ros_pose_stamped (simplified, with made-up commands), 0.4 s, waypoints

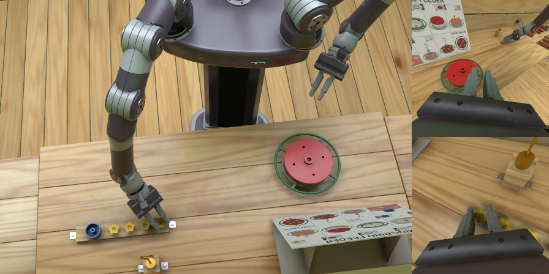R 556 -193 38, 48 50 -72, 72 -70 -1, 28. L 154 265 227, 80 -40 -45, -46 -89 -1, 18. Base. Camera 945 13 1589, -41 -5 -91, -9 100 -2
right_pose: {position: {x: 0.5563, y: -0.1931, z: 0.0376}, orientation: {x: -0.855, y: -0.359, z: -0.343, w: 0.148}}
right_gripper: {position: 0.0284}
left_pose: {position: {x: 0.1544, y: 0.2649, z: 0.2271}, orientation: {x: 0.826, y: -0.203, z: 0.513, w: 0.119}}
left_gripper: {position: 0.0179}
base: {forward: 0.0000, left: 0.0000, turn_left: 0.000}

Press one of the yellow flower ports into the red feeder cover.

right_pose: {position: {x: 0.5554, y: -0.1902, z: 0.0552}, orientation: {x: -0.855, y: -0.359, z: -0.343, w: 0.148}}
right_gripper: {position: 0.0000}
left_pose: {position: {x: 0.1543, y: 0.2648, z: 0.2271}, orientation: {x: 0.825, y: -0.204, z: 0.513, w: 0.118}}
base: {forward: -0.0002, left: -0.0001, turn_left: 0.000}
